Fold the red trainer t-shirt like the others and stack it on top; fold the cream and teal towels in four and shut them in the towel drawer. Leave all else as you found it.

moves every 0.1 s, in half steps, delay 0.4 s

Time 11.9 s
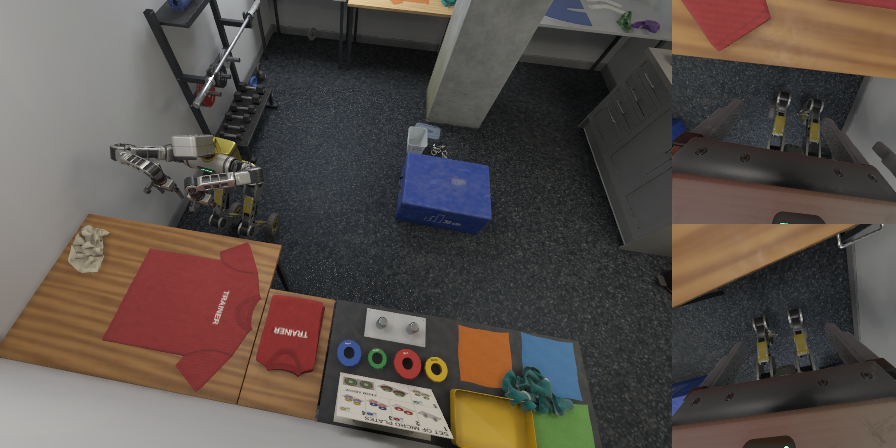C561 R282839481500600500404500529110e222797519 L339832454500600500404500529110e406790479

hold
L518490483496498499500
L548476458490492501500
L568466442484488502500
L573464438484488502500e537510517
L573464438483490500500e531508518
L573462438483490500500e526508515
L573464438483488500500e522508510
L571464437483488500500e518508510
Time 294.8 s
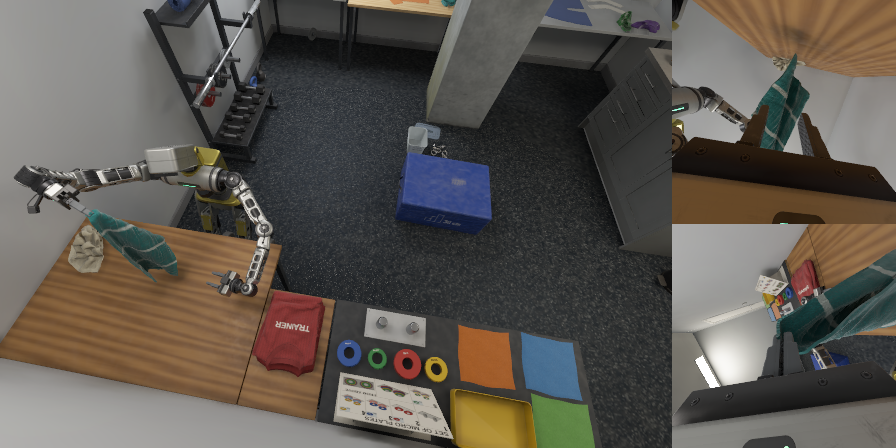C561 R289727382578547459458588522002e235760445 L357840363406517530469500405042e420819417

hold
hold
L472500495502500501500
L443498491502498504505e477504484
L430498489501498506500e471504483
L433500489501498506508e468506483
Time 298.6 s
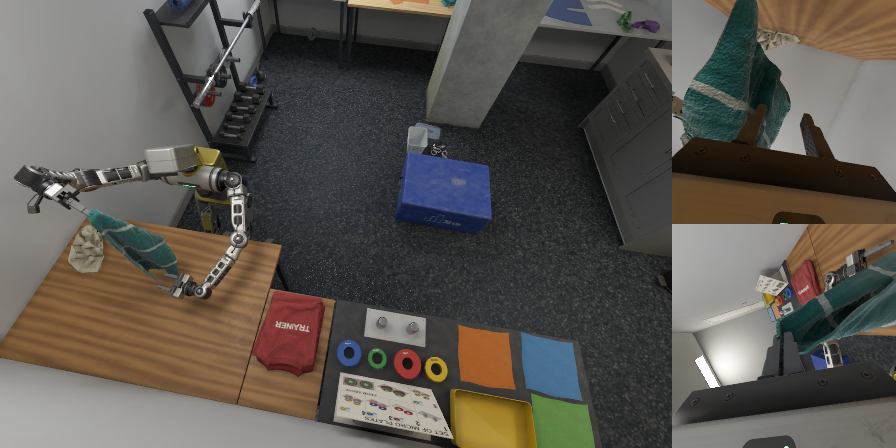C561 R289727382578547459458588522002e235760445 L299840360404504526474500403045e389826407

hold
L503500499500500500485
hold
hold
hold
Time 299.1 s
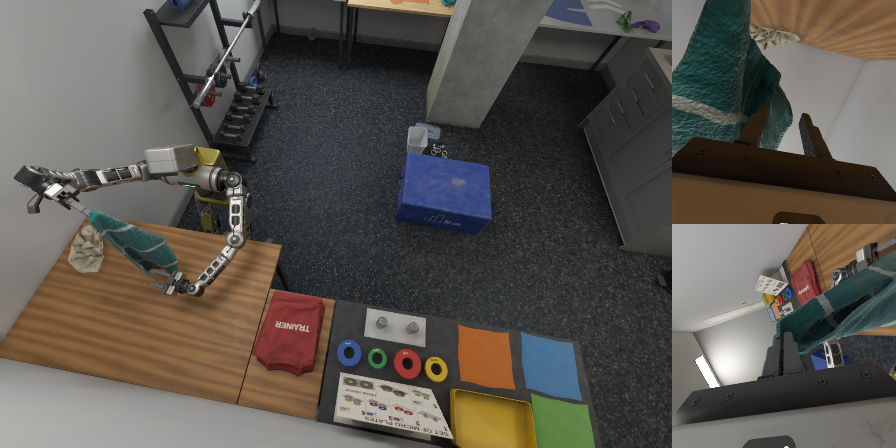C561 R289727382578547459458588522002e235760445 L291840362403504525475500403045e385826406

L500500500500500500485
hold
L500500500500500500485
hold
hold
hold
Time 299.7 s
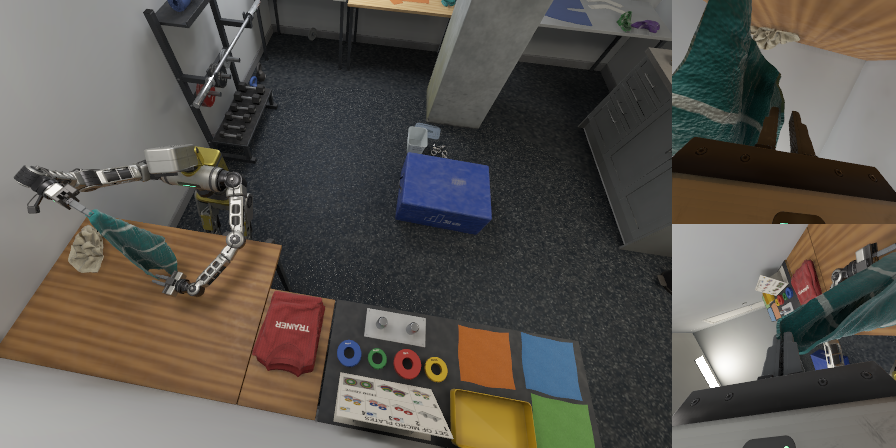C561 R289727382578547459458588522002e235760445 L291840362403504525475500403015e385826406

hold
hold
hold
hold
hold
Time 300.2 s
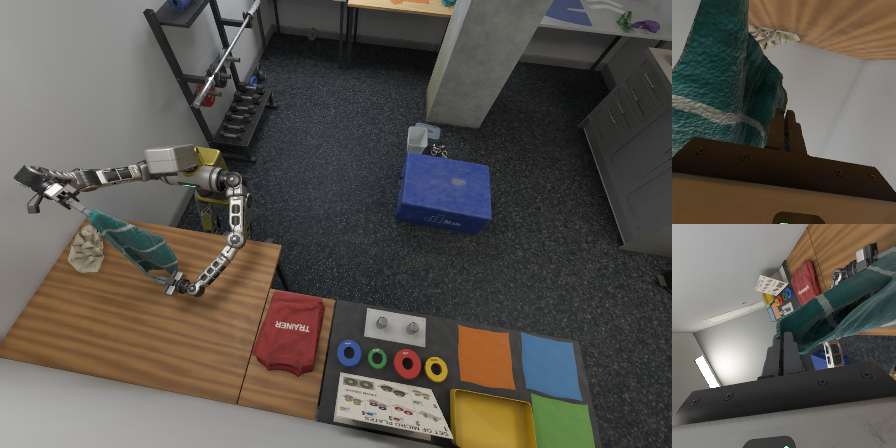C561 R289727382578547459458588522002e235760445 L291840362403504525475500403003e385826406

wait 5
R502500501501502498500 L525490502499498494500
R501500503504506498500 L552480506495494489500
R501498506506508499500 L564474509493494488500
R501498506506508499500 L561476510493494488500
R499500504506508499500 L559476509493494488500
R501500503506508499500 L560476507493494488500
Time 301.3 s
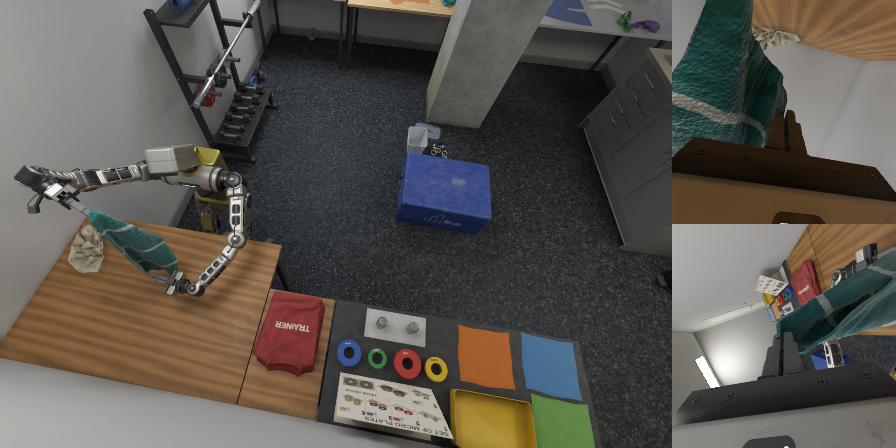C561 R289727382578547459459588524002e234760445 L295839362403507524476500403003e393824407

R501500506506508499500 L560476507493494488500
R501500506507508497500 L560476507493492488500
R498500506507508497500 L559476509493492488500
R500502507506510499500 L558476507493494488500e549460524
R500502507508510498500 L556474506495494487500e545460526
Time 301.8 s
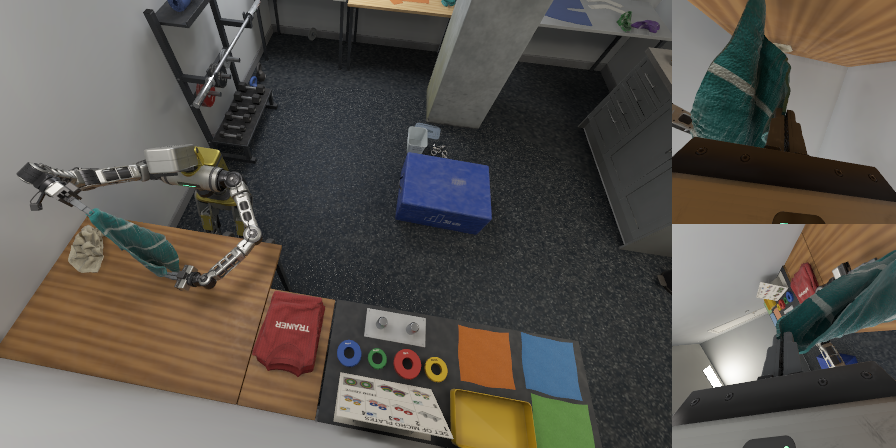C561 R289727383575548456462587531002e233760446 L310833364403517518482496402003e409818410

R498502506508510498500 L555472508495494487500
R498502506508512498500 L554470510493492488500
R499504509509512497500 L553470511493492488500
R497504508509512497500 L551470510493494488500
R497504508508512498500e492494516 L551470510493494488500
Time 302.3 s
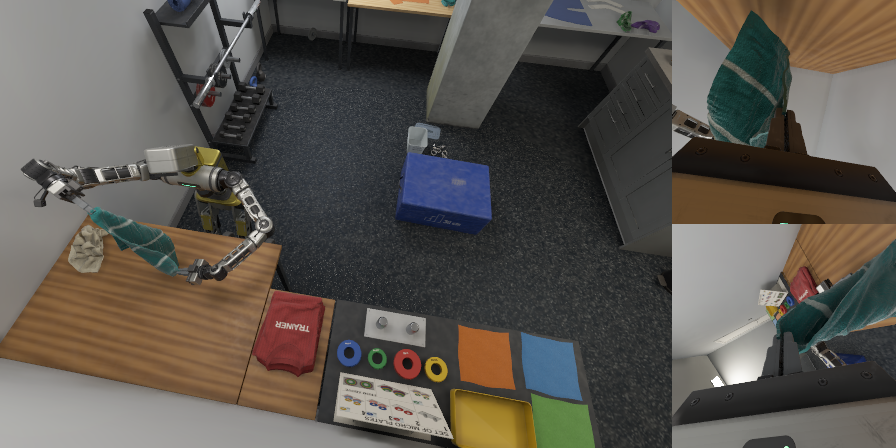C561 R290728385572550452467586539002e231759448 L326826366405529510488492401003e424809417

R497504508508512498500 L552470509493492488500
R498502511508512496500 L553468511493492488500
R497504508508512496500 L551468510493494488500
R497508508509512497500 L551470510493494488500
R498512511508512498500 L553472511493494488500
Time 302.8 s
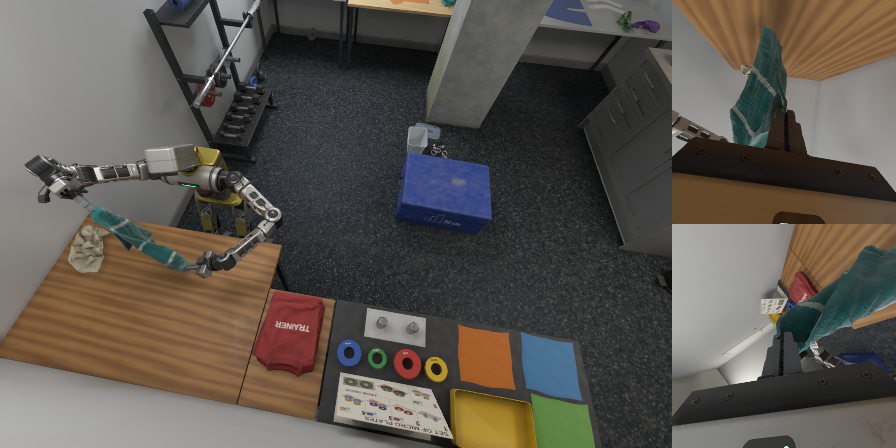C561 R289729387568552449473583549002e229759451 L340818369409540501493487401003e434802426

R498518513508512498500 L552474513493492488500
R497526515511512498500 L550478515493492488500
R497536515512514496500 L549480516493494488500
R497546515512516496500 L549484516495494487500
R498550518512518496500 L549484516495492487500
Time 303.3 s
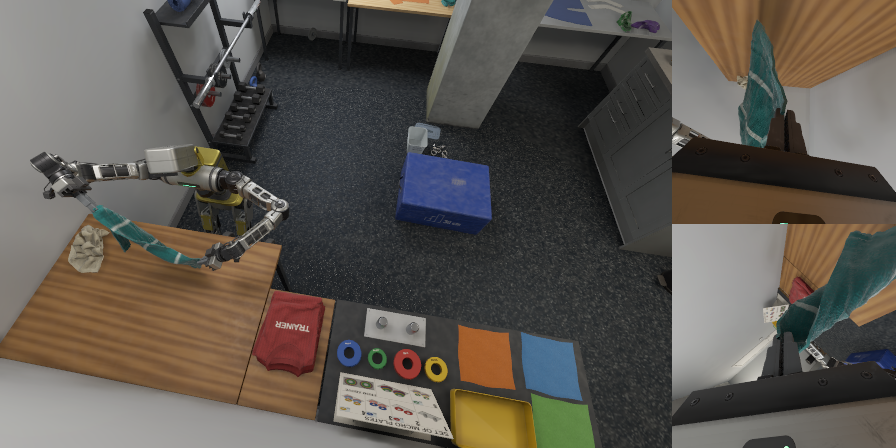C561 R288731390563555445482579558002e226759454 L356809372414551492498481402003e443797437

R499552519512518496500 L550484519493492488500
R499554519512516496500 L550486519493492488500
R498556518514516497500 L548486518493494488500
R498554518514516497500 L545488519493494488500
R499554519512516496500 L545488519493492488500
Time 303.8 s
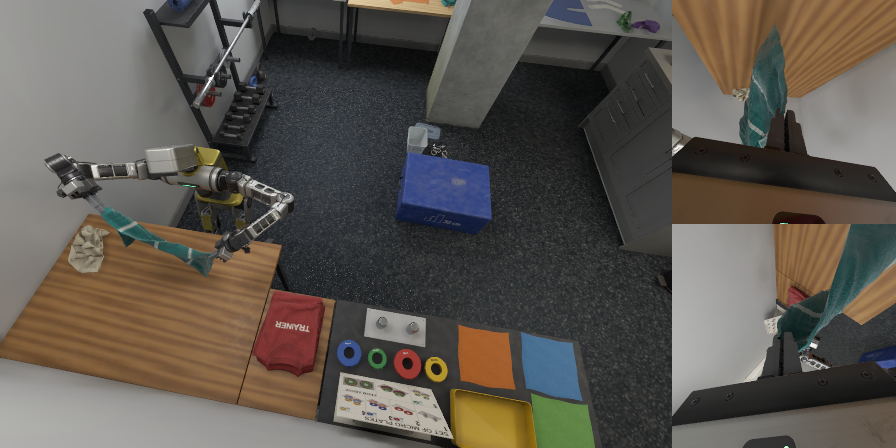C561 R288742394556559442494573568002e218763458 L370804377422560483503475403003e447796446

R501554520512516496500 L541488518493492488500
R501556520512516496500e482510519 L534490518493494488500
R502556518511514498500e484510520 L528492516494496491500
R502556518509514497500 L525494517496496492500
R502556518509514497500 L520496516496494492500
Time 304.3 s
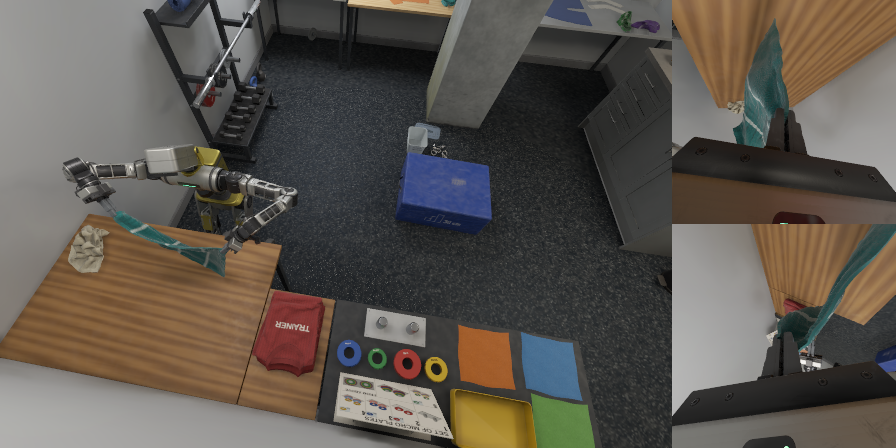C561 R288756399550563441506565575002e214767462 L382801381429566475506470405003e450797453

R502556518512514496500 L518496517496494492500
R504556519511514498500 L518496517496496492500
R504558519511514498500 L519496515496496492500
R504558519509514497500 L516496516496496492500
R504556519509514497500 L516496516496494492500
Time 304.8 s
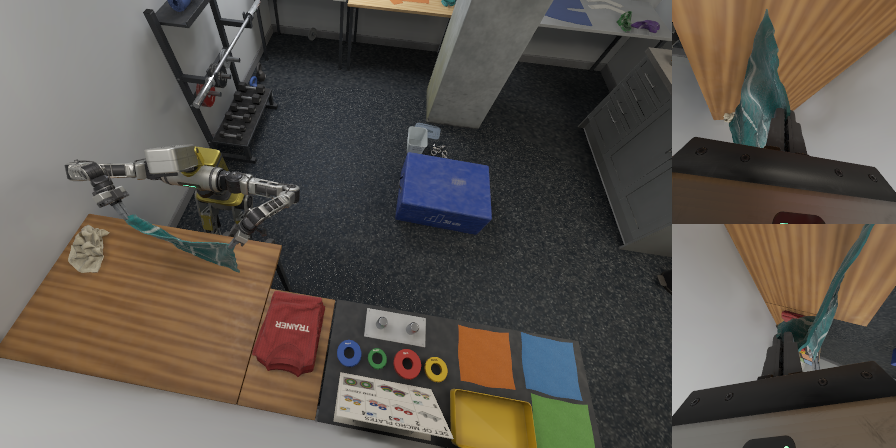C561 R288771404544567441519558579002e209771466 L389799386437570468508464407003e452798458

R504556519511514498500 L518496517496494492500
R505556518512514496500e494504506 L518496517496496492500
R505552518509512497500 L516496516496496492500
R501532513506508499500 L510496509
R499512504
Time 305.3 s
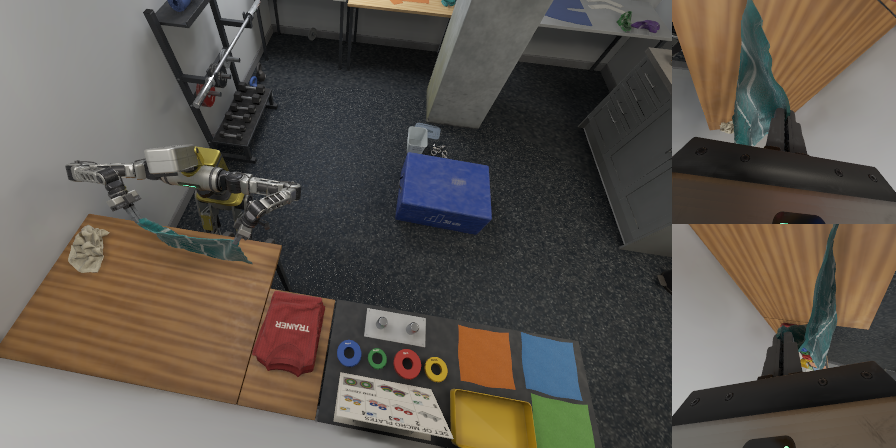C561 R289788410537572442532548581002e207774468 L394798391445574462509460409003e453800464

hold
hold
hold
hold
hold
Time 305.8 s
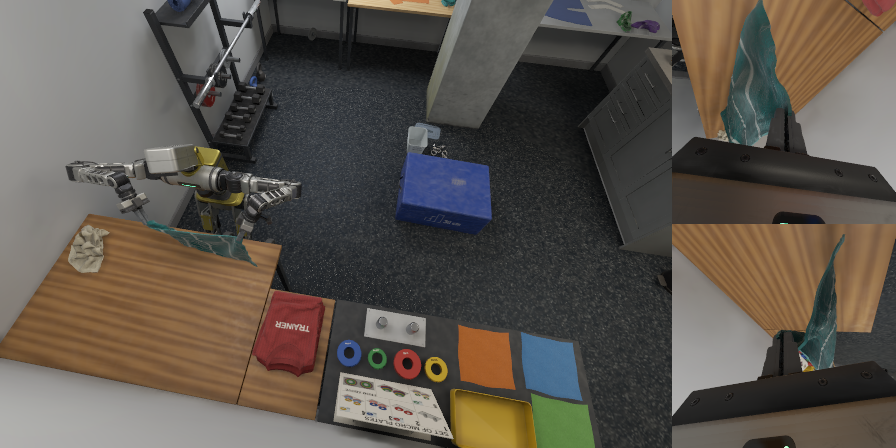C561 R290797413534575443539543581002e206775468 L397797394449575459509457410003e453800466

hold
hold
hold
L500500500
hold
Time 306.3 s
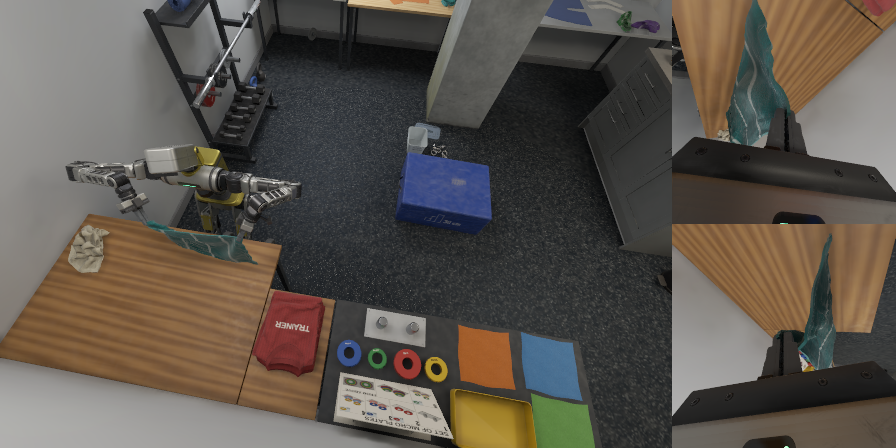C561 R290797412534575444539543581002e206775468 L397797393448575459509457410003e453800466

hold
hold
L500500500
hold
hold
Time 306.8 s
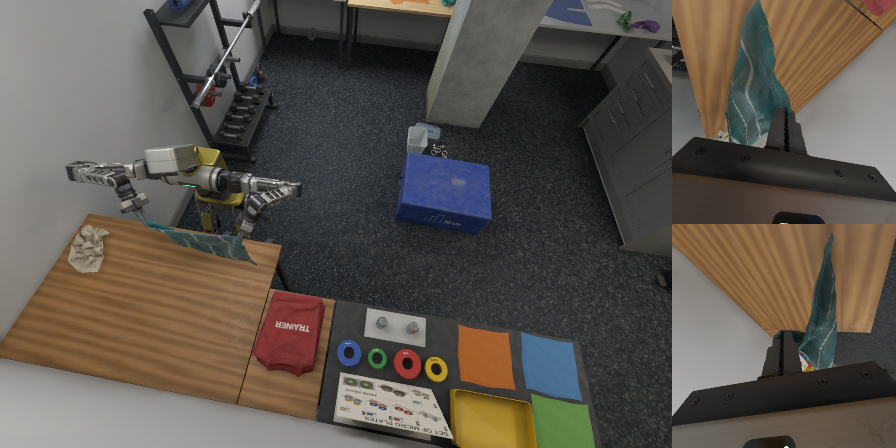C561 R290797412534575444539543581002e206775468 L397797393448575459509457410003e453800466

hold
hold
hold
hold
hold
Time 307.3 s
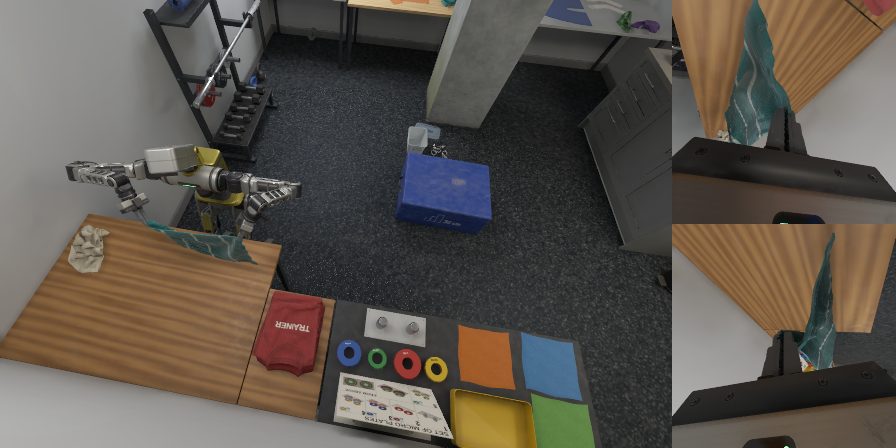C561 R290797412534575444539543581002e206775468 L397797393448575459509457410003e453800466

hold
hold
hold
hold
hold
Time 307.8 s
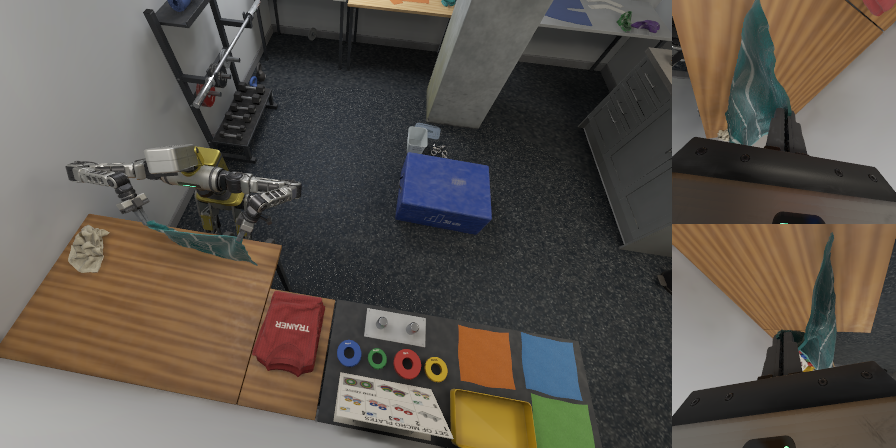C561 R290797412534575444539543581002e206775468 L397797393448575459509457410003e453800466

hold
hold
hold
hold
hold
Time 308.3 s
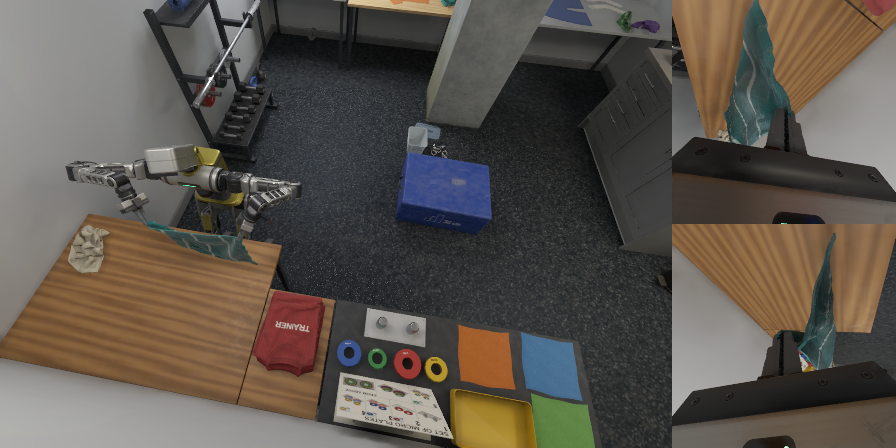C561 R290797412534575444539543581002e206775468 L397797393448575459509457410003e453800466

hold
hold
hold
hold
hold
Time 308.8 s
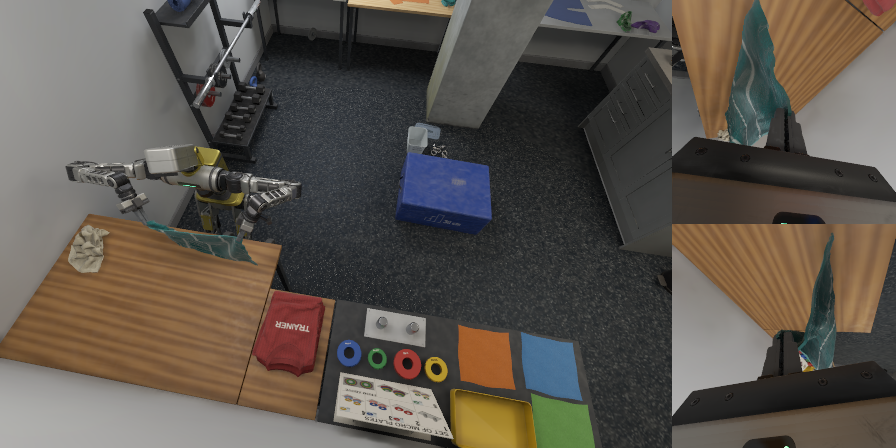C561 R290797412534575444539543581002e206775468 L397797393448575459509457410003e453800466

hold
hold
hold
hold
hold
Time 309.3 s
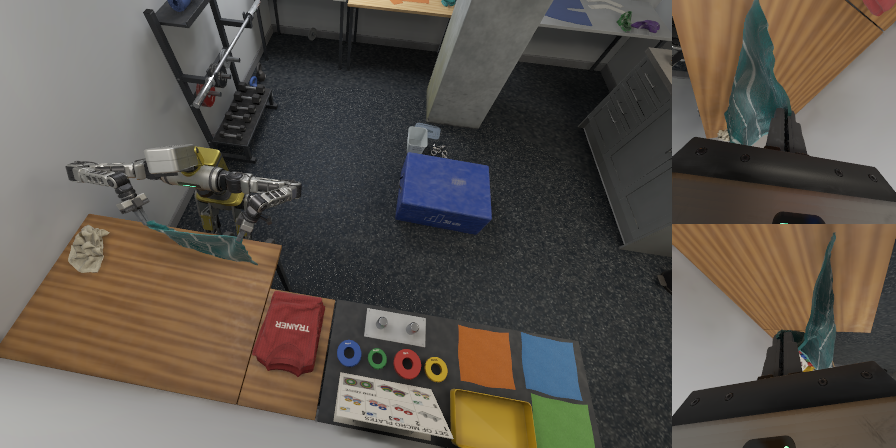C561 R290797412534575444539543581002e206775468 L397797393448575459509457410003e453800466

R500500500500500500500
R500502500497490508500 L502502501499500497500
R499504502493478514500 L501504503
R501506503492474519500 L501506503499500497500
R501506503492474519500 L501506503502500497500
R501504503491474520500 L502506501502502497500
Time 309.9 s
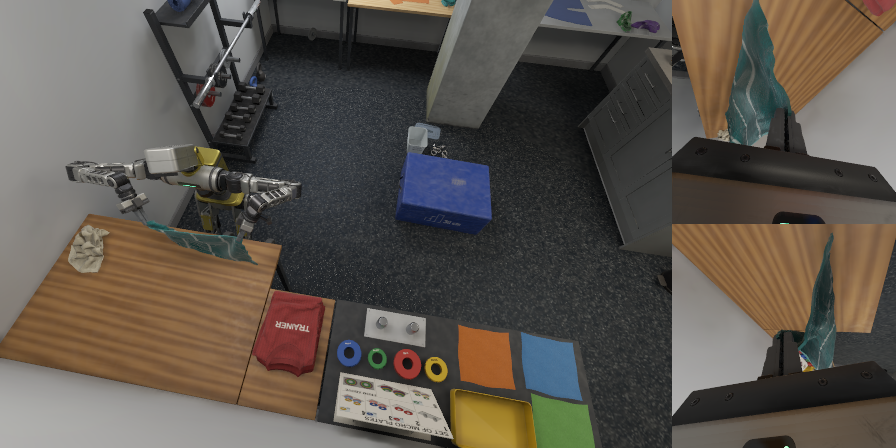C561 R290797412534575444535545582002e206775468 L397797394449576459509457410003e453800466

R499504502491472520500 L502504501
R499504502491472520500 L501506503501500498500
R499504502492472519500 L501506503502500497500
R499504502492474519500 L501506503501502496500
R499506502491474520500 L501504503501502496500
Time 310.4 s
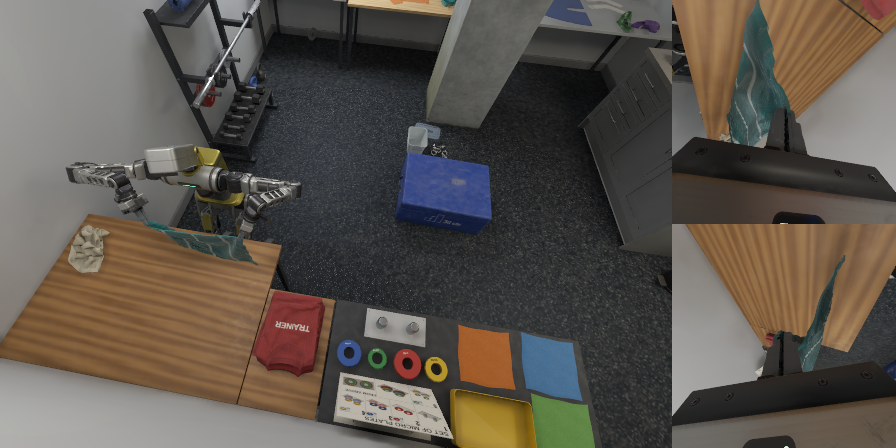C561 R290799413534577446509555583002e206776467 L398799394451577460507458410003e453800465

R499506502491472520500 L501504503
R499504502491472520500e503494499 L502504501501500498500
R499504502491474520500 L502506501502502497500
R499504502491474520500 L502506501
R499506502492472519500 L500506500502500497500
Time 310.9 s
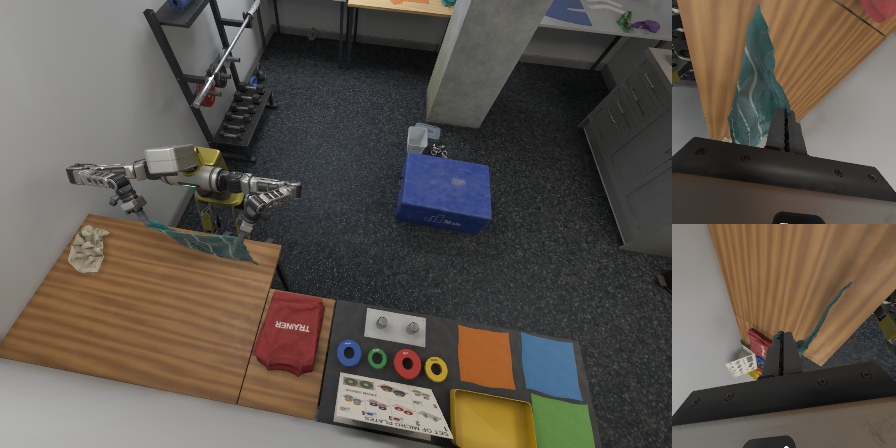C561 R290800413533579448477560577002e207777466 L398800395453579462505459409003e453800465

R499506502493472517500 L500506500501500496500
R499506502493472517500 L502506501501502496500
R500506500493472517500 L502506501
R500506500493472517500 L501506498501502498500
R498508499493470517500 L501506498502502497500
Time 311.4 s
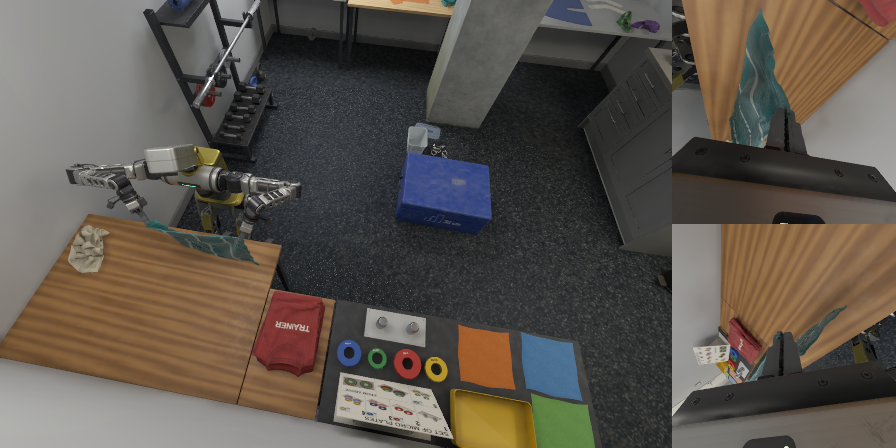C561 R290802414531581450448558562002e207776465 L398802395455581464504461408003e453800465

R497508501492470519500 L500506500
R499506502492472519500 L502506501502500497500
R499506502493472517500 L502506501502500497500
R500506500493472517500 L503506499502502497500
R498506499493472517500e501498498 L501506498502502497500
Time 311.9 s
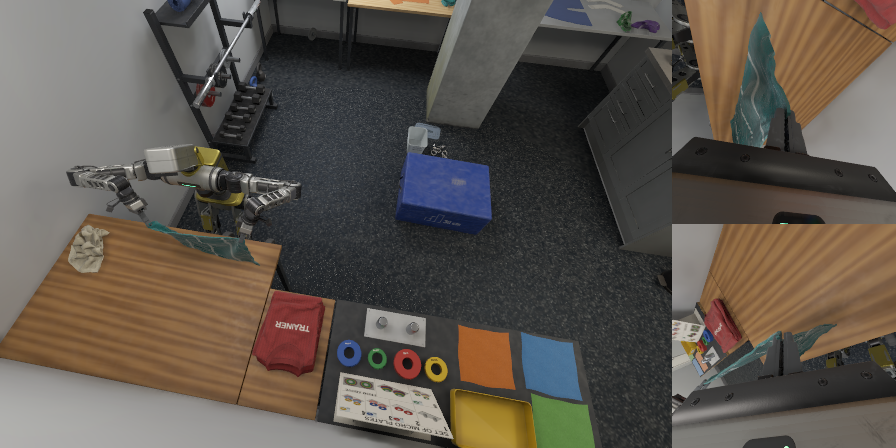C561 R289804414531583454423550539002e207778463 L398804395456583466501462407003e453800464

R498506499492472519500 L501506498502502497500
R497506501493470517500 L502506501
R498508499493470517500 L500508500501502496500
R498508499493472517500 L501510498
R498510496493472517500 L501510496501500496500
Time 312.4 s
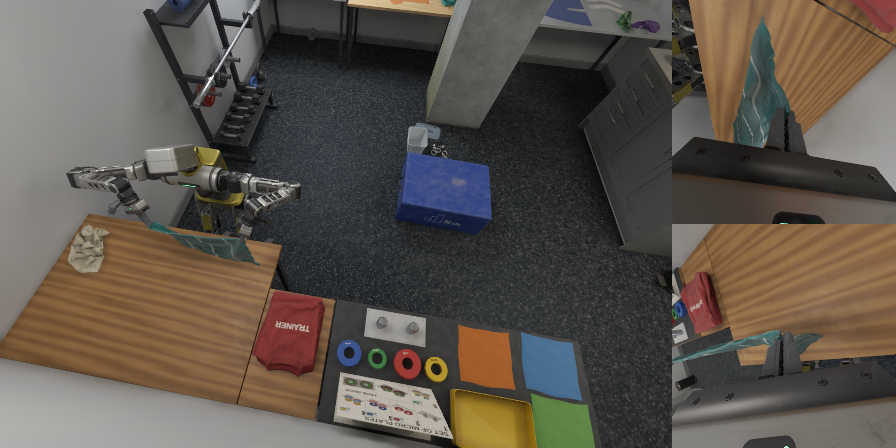C561 R289805414529585456410539516002e208778462 L399805395458585468499464407003e453799463

R498510496494472516500 L502510494501500496500
R496512495494474516500 L500510493
R497512493494474516500 L502510494501502496500
R499512494494472516500 L501512496
R498510496493472517500e502498497 L499512494501500496500
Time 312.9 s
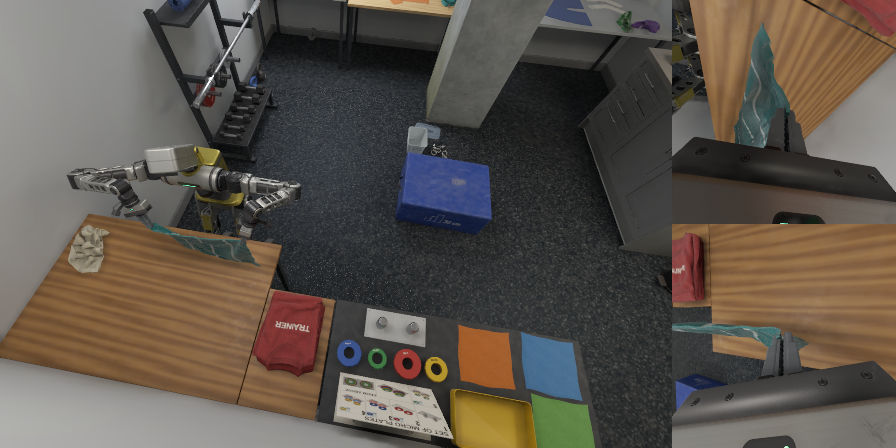C561 R289808413527587459404523486002e209779460 L399808394462587469497465406003e453799462

R498510496493472517500e502496497 L502512494501500496500
R499510494494472516500 L502510494501502496500
R497512493496472517500 L502510494501502496500
R495514489494472516500 L499514490501500496500
R496516485494474516500 L498518484501500496500
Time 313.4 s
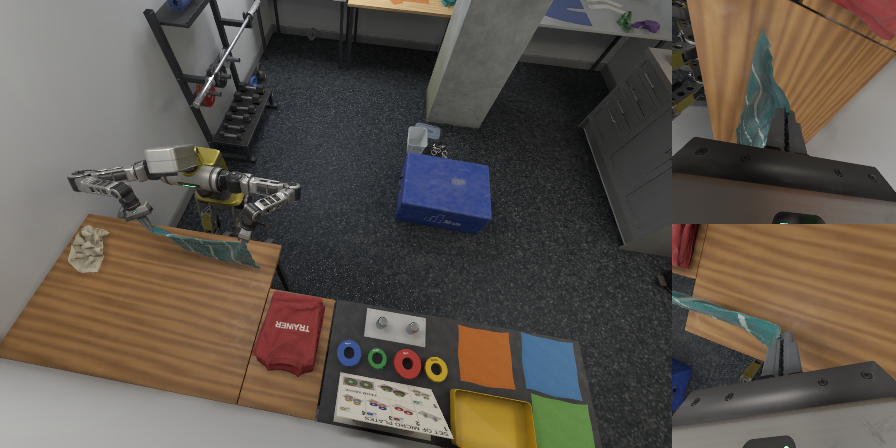C561 R288811412524588460408507461002e209780459 L399811392465588470496466406003e453799461

R494522477497484512500 L497522476
R492528468 L495526468499500497500
R492532461501500503500 L495530461501500496500
R490532457501500503500 L493532457
R491534456 L494534455499500497500
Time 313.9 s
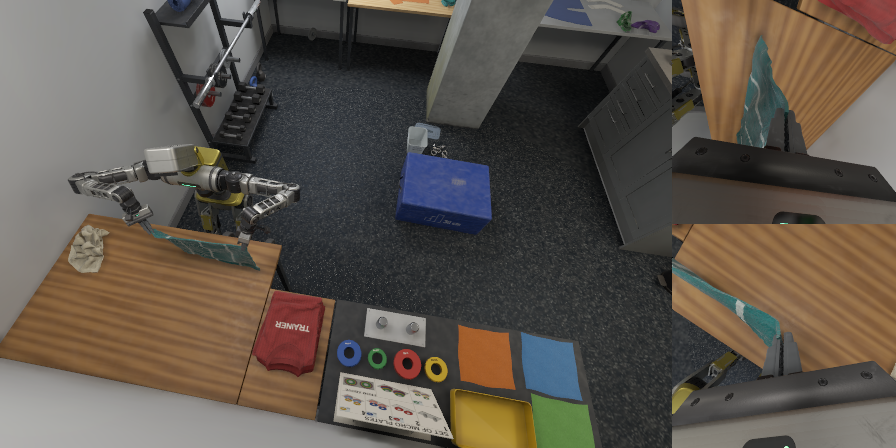C561 R287815408521590462420493441002e210782456 L399815389467590470494467406003e452799459

R493534457499500504500 L496534456498500496500
R492534458 L495536458e490494476
R492536458 L495536458e490494479
R492536461 L494534459
R492536461 L494536462
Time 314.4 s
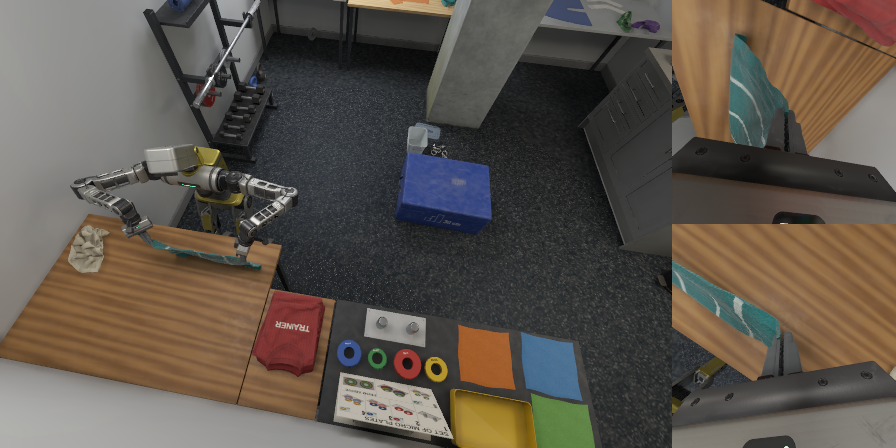C561 R285824397518591462420492441002e212787451 L397824377470591470493467406003e450798451

R492534461e508512488 L494538462
R492536461e508512488 L492536461
R494536462e508512488 L494536462
R494538462 L494536462
R495538465 L495536465499500497500
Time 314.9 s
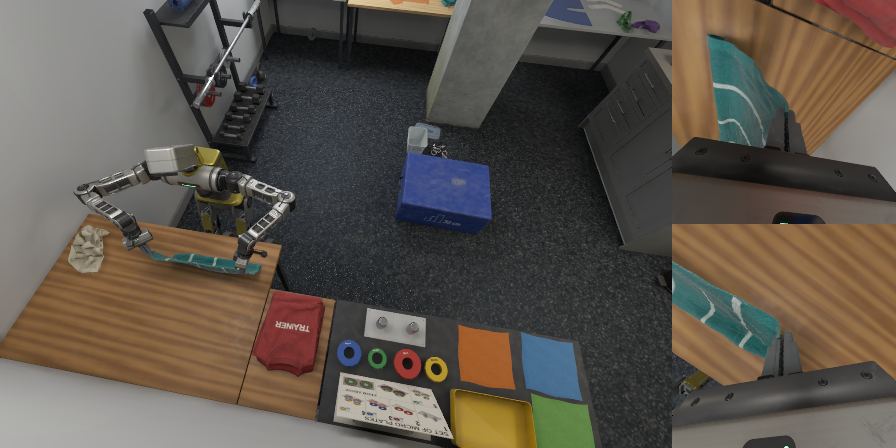C561 R283834386518591462420491441002e214791448 L395834366471591470493467406003e447798444

R495536468501500503500 L495536468498500496500
R493536471501500506500 L496536471498502496500
R495534472499500504500 L496536471499502494500
R496536471499500504500 L496536471499500494500
R494536469501500506500 L496536471499500494500
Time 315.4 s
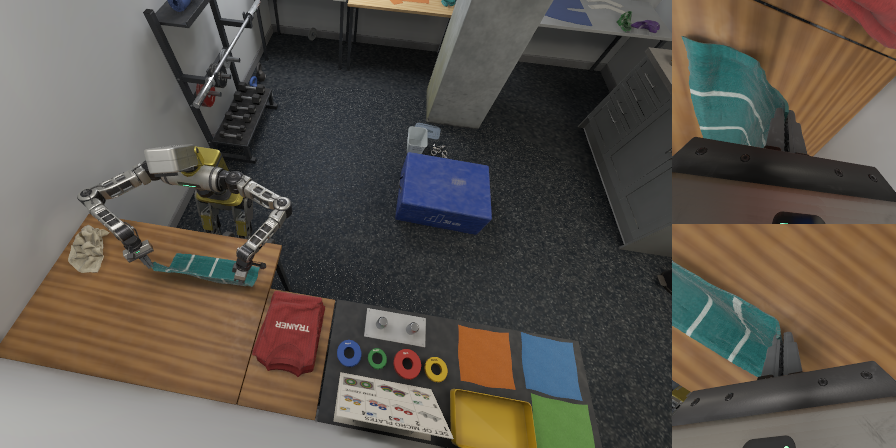C561 R281844377518591462420491441002e216795445 L394843357472591470493467406003e443799438

R495536472501500506500 L496536471
R495536472499498504500 L496534471499500494500e481504475
R493536471499500504500 L496534471e479500474
R495532472499500504500 L495532472498500496500
R497520483499500504500 L498522484
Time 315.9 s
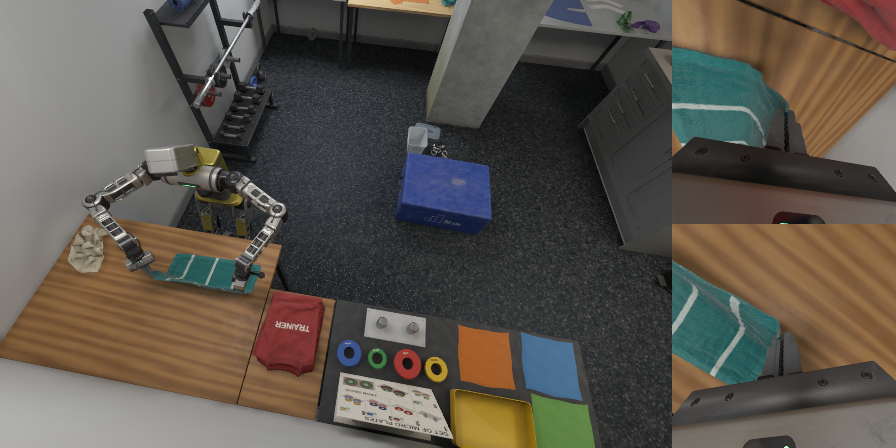C561 R280854368513592463420488441002e222799439 L392854348475592469491466406003e438802430

L501508496
hold
R500498500 L500498500501500498500
hold
hold
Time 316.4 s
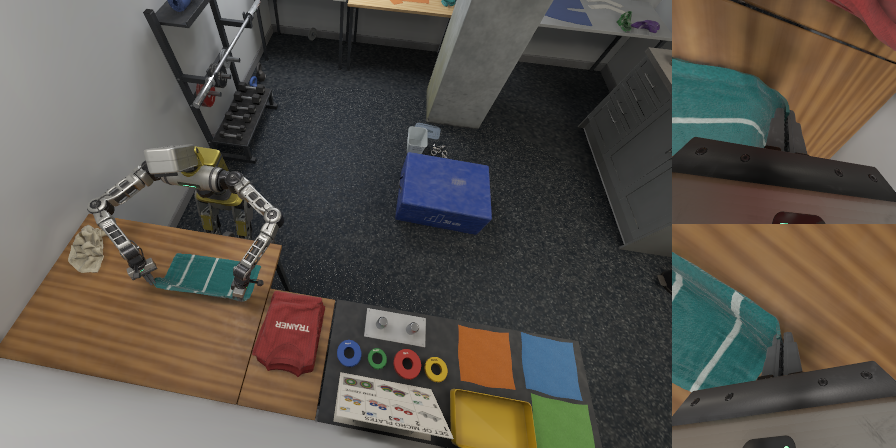C561 R278861362510592463421485441002e225802436 L392861343478592468490466407003e434802425

hold
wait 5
R501492510 L502490511497500501500
R504482519497500501500 L503482521
R505476525494500501500 L504478527494500501500
R505480525494500501500 L504482527
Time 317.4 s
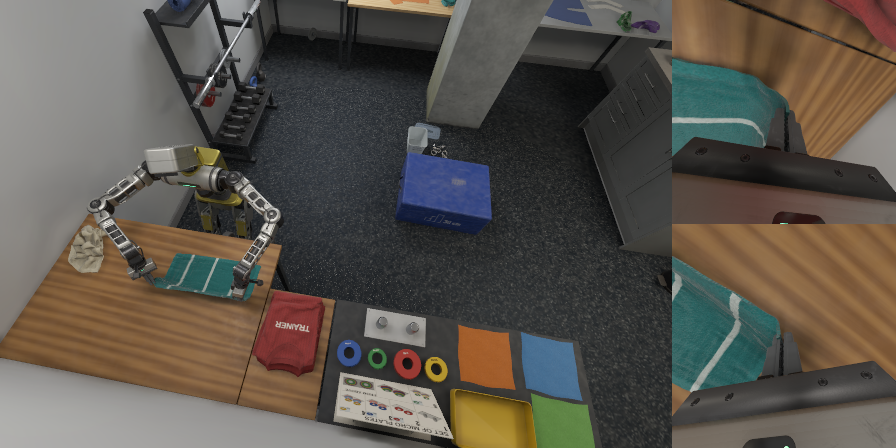C561 R278861362510592463421485441002e225802436 L391861343478593469490466406003e433802425

R504486527496500502500 L505486528496500502500
R506488531496498502500 L506488531496500502500
R507490533496498502500 L505490532496500499500
R504492534496498502500 L504490534496500499500
R504496534495498504500 L507494533496500499500
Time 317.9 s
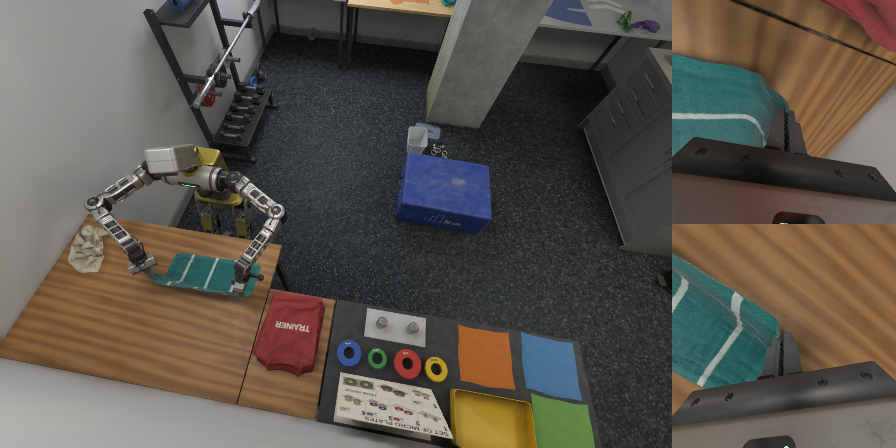C561 R280856368510591460421483442002e221800439 L392857349478591466491463408003e439801432

R505498535495496504500 L505498535494500501500
R507502536494496506500 L507504536494498501500
R505508535493494507500 L507508536493498500500
R507512536492492509500 L507512536492500497500
R506514538493492510500 L506514538492500497500
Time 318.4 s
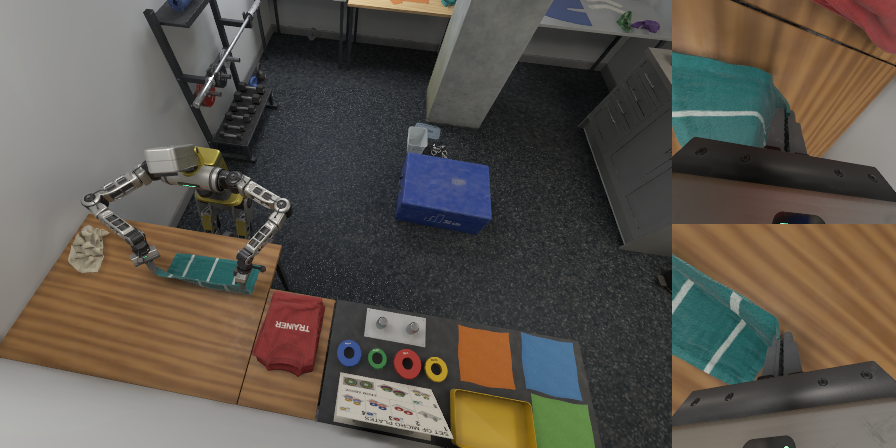C561 R281854376509590457422479441002e218799442 L394854357478590462491459409003e444801439

R506516538493494510500 L506516538492500497500
R505518535494494508500 L507518533491498499500
R505520532494494508500 L506520531493498500500
R504520529493492510500 L504520529493500500500
R504522527493492510500 L504522527493500500500
